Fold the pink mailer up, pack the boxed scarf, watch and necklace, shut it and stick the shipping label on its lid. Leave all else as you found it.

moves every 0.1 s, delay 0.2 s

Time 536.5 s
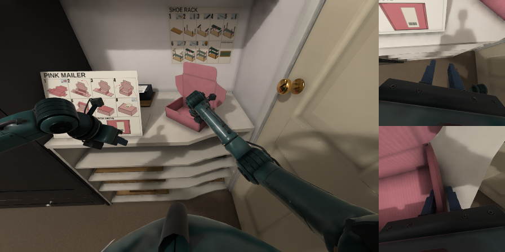C539 R523604386532585541579499439030e548580306 L436585334512588546596500474030e371545263 E495540

R499502499502500499500
R497487495506500496500
R493469491510500492500
R491456489513501489500e500495504
R492456488515499488500
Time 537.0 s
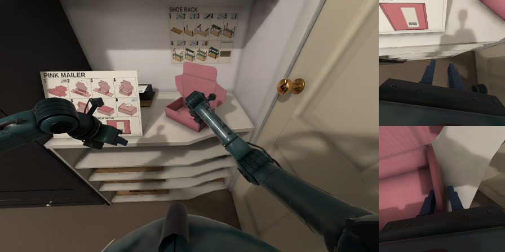C539 R522602385534584543579500439030e549581306 L436586334512588546596500474030e371545263 E495540

R497470483512491492500
R499486476507483496500
R496496473504479498500
R491499473503478498500
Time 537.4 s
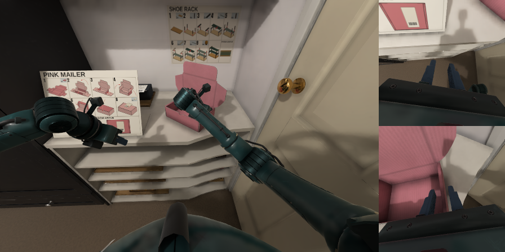C539 R519585379541568561583500444030e552580306 L436585334512588546596500474030e371545263 E495540

R487501475503479498500
R486502477503480498500
R491502486502487499500e514504493
R497501496e506499499
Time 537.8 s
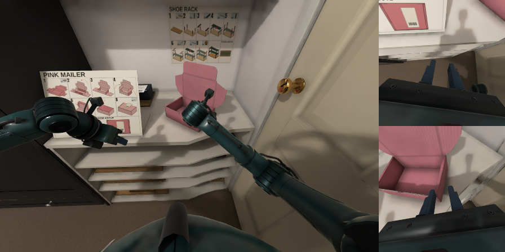C539 R516583367521563575596500472030e563588300 L436585334512588546596500473030e371545263 E495540

hold
hold
hold
hold
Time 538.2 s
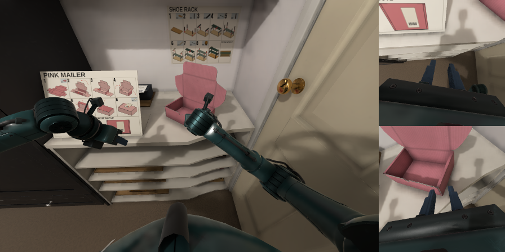C539 R513584364513561578599500484030e567589298 L436585334512588546596500474030e371545263 E495540

hold
hold
L500500499
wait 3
R500499500 L500499500
R500494500e500494500 L500494500e500493501
R500487500e500487500 L500488501e500486501
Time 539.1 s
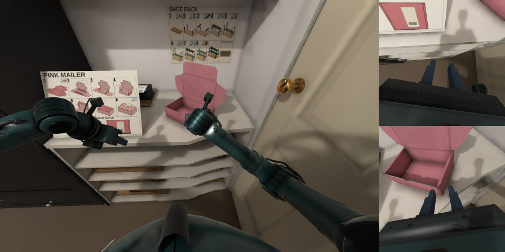C539 R514584364513561578599500483030e566589299 L436585334512588546596500474030e371545263 E495540

R500482499e500482500 L500482500e500481500
R500478499e499480501 L500477500e500479501
R500476500e499479502 L500475500e500479501
R500478500e499480501 L500478500e500481501
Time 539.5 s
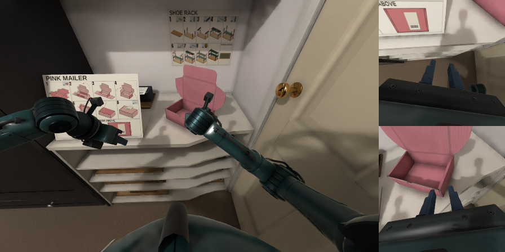C539 R514583364513561578599500483030e566589299 L436585334512588546596500474030e371544263 E495540

R500480500e499480500 L500481500e500481500
R500480500e500480500 L500481500e500480500
R500482500e500481499 L500482500e500480500
R500481500e500480499 L500481500e500480500
